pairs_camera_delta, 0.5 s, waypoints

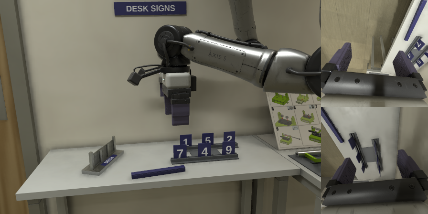R 25 -50 1027, 2 99 15, -13 -15 98, 94. L 38 18 618, 3 98 22, -13 -21 97, 94. Base. Camera 413, -3 -98 -22

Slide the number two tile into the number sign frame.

R: position x=+174 y=+110 z=+35 rotation rx=+3.8 ry=+0.1 rz=-0.8 | L: position x=+0 y=+0 z=+0 | base forward=-1 left=+0 turn_left=+0.0
